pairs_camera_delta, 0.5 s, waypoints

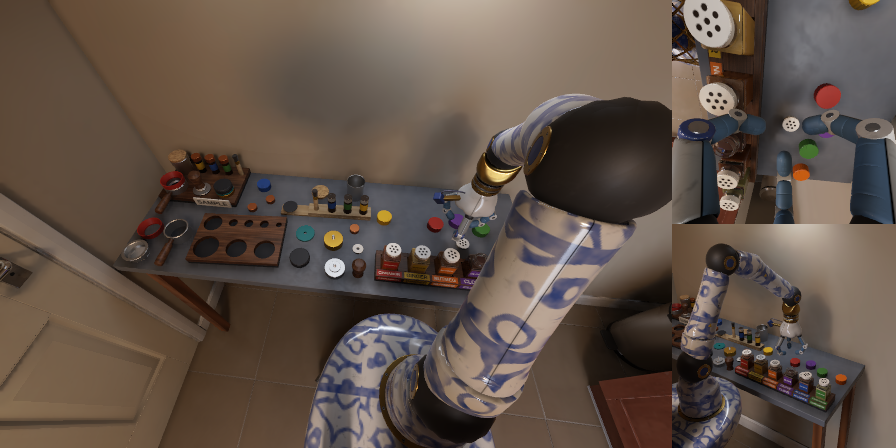R 322 7 710, -1 58 81, 47 -71 52, 44, tips 0 -30 132, 26 15 132, -26 15 132. Base. Camera 1519, 0 -58 -81

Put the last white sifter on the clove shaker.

position x=+57 y=+33 z=+80 rotation rx=+0.4 ry=+4.1 rz=+5.0 thumb thumb_x=+0 thumb_y=+0 thumb_z=+0 index index_x=+0 index_y=+0 index_z=+0 middle middle_x=+0 middle_y=+0 middle_z=+0
